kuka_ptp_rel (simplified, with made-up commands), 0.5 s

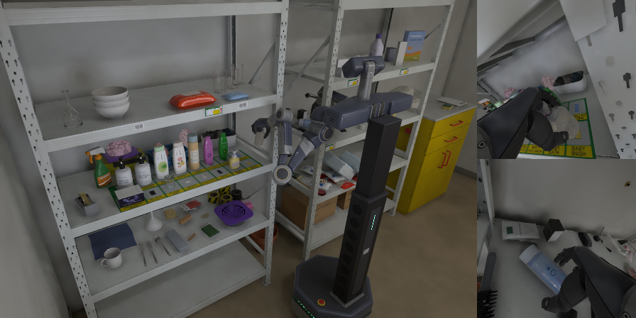R joints 40 77 -70 66 43 -81 58, 656 -322 99, -1 10 -99, 81 -59 -7, 74, tips 15 2 124, 24 91 126, 6 92 125, -10 41 66, -21 39 59. L joints 87 55 -49 134 52 -96 38, 400 349 211, 33 -6 -94, -88 -37 -29, 44, tips 16 -16 124, 24 -75 125, 6 -75 126, -10 -43 56, -22 -41 51. Torso joints 747. Base. Camera -952 1357 942, 75 -47 -47, -54 -84 0

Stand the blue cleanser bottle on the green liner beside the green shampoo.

R: PTP_REL {A1 -12.52, A2 5.15, A3 -4.57, A4 -16.47, A5 -6.02, A6 -7.61, A7 4.55}
R: GRIP(74.6)
L: PTP_REL {A1 0.04, A2 0.00, A3 0.04, A4 0.06, A5 0.05, A6 -0.03, A7 0.01}
L: GRIP(29.7)
